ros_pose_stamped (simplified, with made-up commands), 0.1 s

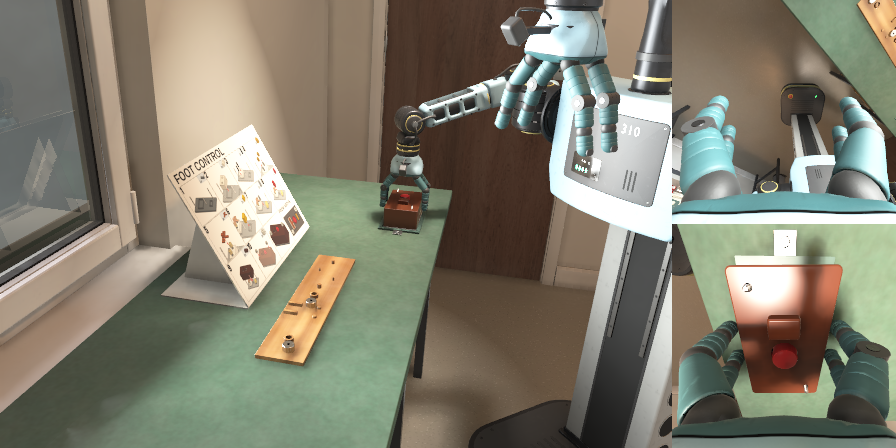R 172 -559 54, 0 0 -100, 76 -64 0, 95, tips 19 -55 131, 19 56 132, -19 56 132, -19 -55 132. L 468 186 452, 0 0 -100, 0 -100 0, 112, tips 19 66 131, 19 -66 131, -19 -66 131, -19 66 131. Base. Camera 1004 686 617, -41 -82 -39, -90 44 2
right_pose: {position: {x: 0.1720, y: -0.5595, z: 0.0535}, orientation: {x: -0.907, y: -0.421, z: 0.001, w: 0.000}}
right_gripper: {position: 0.0952}
right_thumb: {thumb_x: 0.0186, thumb_y: -0.0555, thumb_z: 0.1314}
right_index: {index_x: 0.0186, index_y: 0.0559, index_z: 0.1317}
right_middle: {middle_x: -0.0186, middle_y: 0.0558, middle_z: 0.1317}
right_ring: {ring_x: -0.0186, ring_y: -0.0547, ring_z: 0.1317}
left_pose: {position: {x: 0.4683, y: 0.1859, z: 0.4523}, orientation: {x: -1.000, y: 0.000, z: 0.001, w: 0.001}}
left_gripper: {position: 0.1117}
left_thumb: {thumb_x: 0.0186, thumb_y: 0.0661, thumb_z: 0.1310}
left_index: {index_x: 0.0186, index_y: -0.0661, index_z: 0.1310}
left_middle: {middle_x: -0.0186, middle_y: -0.0661, middle_z: 0.1310}
left_ring: {ring_x: -0.0186, ring_y: 0.0661, ring_z: 0.1310}
base: {forward: 0.0000, left: 0.0000, turn_left: 0.000}

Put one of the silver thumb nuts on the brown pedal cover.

right_pose: {position: {x: 0.1720, y: -0.5594, z: 0.0540}, orientation: {x: -0.907, y: -0.421, z: 0.001, w: 0.000}}
right_gripper: {position: 0.0974}
right_thumb: {thumb_x: 0.0186, thumb_y: -0.0569, thumb_z: 0.1313}
right_index: {index_x: 0.0186, index_y: 0.0566, index_z: 0.1317}
right_middle: {middle_x: -0.0186, middle_y: 0.0565, middle_z: 0.1318}
right_ring: {ring_x: -0.0186, ring_y: -0.0576, ring_z: 0.1315}
left_pose: {position: {x: 0.4683, y: 0.1860, z: 0.4524}, orientation: {x: -1.000, y: 0.000, z: 0.001, w: 0.001}}
base: {forward: -0.0001, left: -0.0003, turn_left: 0.000}
